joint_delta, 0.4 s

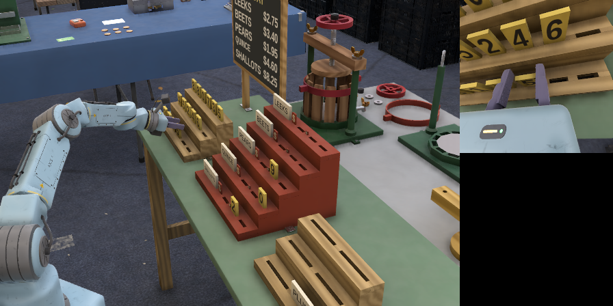R joints -31 71 -35 52 -59 45 -91, 852 100 71, 70 -60 -38, -65 -76 0, 39. Torso joints 434. Base. Camera -555 -861 893, 77 42 -48, 47 -88 -3

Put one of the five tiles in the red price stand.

R501518499490499500512500 B500500500
